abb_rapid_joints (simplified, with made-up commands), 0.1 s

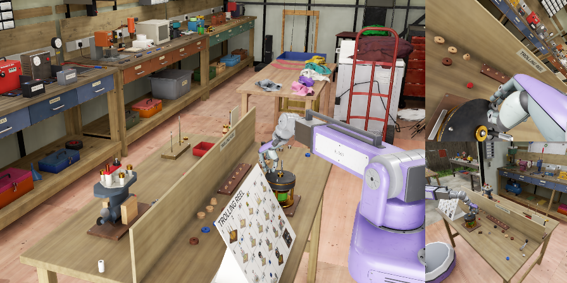R joints 49 86 97 11 -59 -34, 505 -464 145, -17 -4 -99, 93 -35 -15, 18, tips 14 32 122, 24 64 123, 6 66 123, -8 30 75, -18 32 67. Torso joints 701. Base. Camera 124 1181 907, 33 -87 -36, -94 -35 0
MoveAbsJ [48.6,85.9,97.3,10.8,-58.7,-33.7], v10, fine, tool0;
g_MoveTo 18.1;
Set_thumb [14.4,31.6,121.8];
Set_index [23.9,63.6,123.0];
Set_middle [6.0,65.7,122.9];
Set_ring [-8.4,29.9,75.2];
Set_little [-18.0,31.8,67.1];
Set_torso [701.4];
Set_base [0.0,0.0,0.0];

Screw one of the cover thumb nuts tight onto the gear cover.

MoveAbsJ [51.4,86.2,125.4,22.2,-67.7,-56.3], v1500, fine, tool0;
g_MoveTo 12.3;
Set_thumb [15.4,36.6,121.8];
Set_index [23.9,58.6,122.0];
Set_middle [6.3,66.6,123.0];
Set_ring [-8.7,31.0,77.5];
Set_little [-18.2,32.9,70.7];
Set_base [-0.1,0.1,0.0];
